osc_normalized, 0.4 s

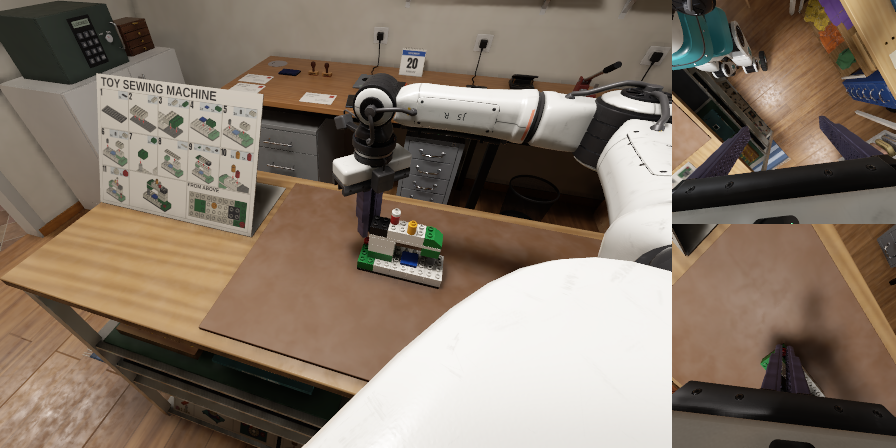R 427 -416 927, 0 -1 -100, -29 -96 1, 8. L 332 376 1275, 0 0 -100, 0 100 0, 128. Base. Head -43 43. Camera 131 -56 1370, 54 -50 -68, -68 -73 0

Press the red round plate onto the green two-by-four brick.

[-0.004, 0.004, -0.024, 0.000, 0.000, 0.000, 0.99, 0.000, 0.000, 0.000, 0.000, 0.000, 0.000, -1.00, 0.000, 0.000, 0.000, 0.000, 0.000]
